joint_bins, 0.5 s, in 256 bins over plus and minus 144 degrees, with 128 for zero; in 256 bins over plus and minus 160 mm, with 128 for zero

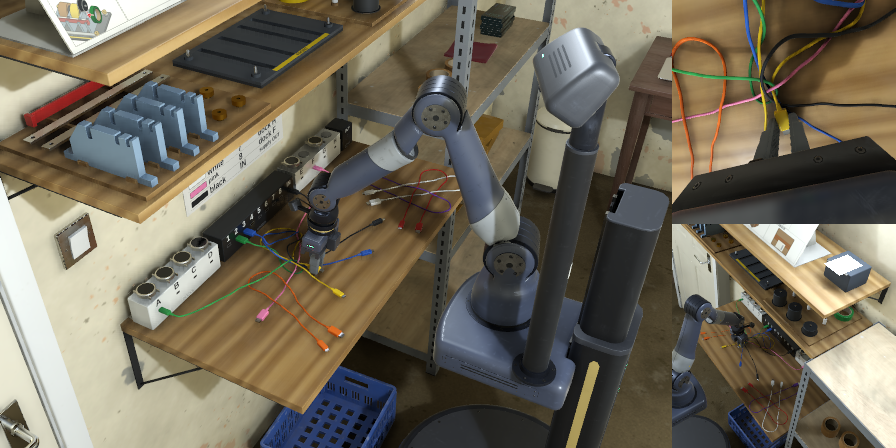R joints -14 34 97 -1 42 9, 492 103 939, 13 1 -99, 10 -100 0, 17. Torso joints 528. Base. Camera -216 1256 2085, 39 -69 -60, -88 -48 -1

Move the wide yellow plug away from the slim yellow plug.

130 126 126 130 132 117 0 128 128 128 128
